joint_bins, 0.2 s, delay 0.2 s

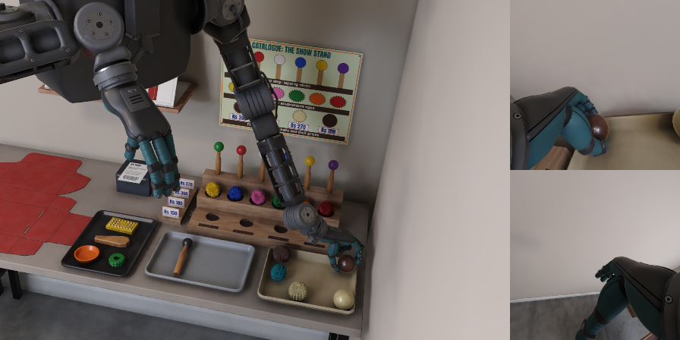R joints 94 68 -76 139 -110 89 -110, 422 -201 668, 0 0 -100, 100 0 0, 96, tips 15 -12 123, 21 106 124, 4 106 125, -13 107 122. L joints -5 29 -28 52 131 40 -38, 353 515 34, 29 13 -95, -40 -88 -24, 51, tips 16 -15 125, 21 -81 125, 4 -82 125, -10 -40 66. Torso joints 659. Base. Camera 1091 -641 1170, -60 60 -53, 68 73 7

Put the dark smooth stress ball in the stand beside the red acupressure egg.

128 128 128 128 128 128 128 255 128 128 128 128 128 128 128 128 128 128 128 128 121 132 131 143 136 133 119 96 128 128 128 128 128 128 128 128 128 128 128 128 128 128 128 128
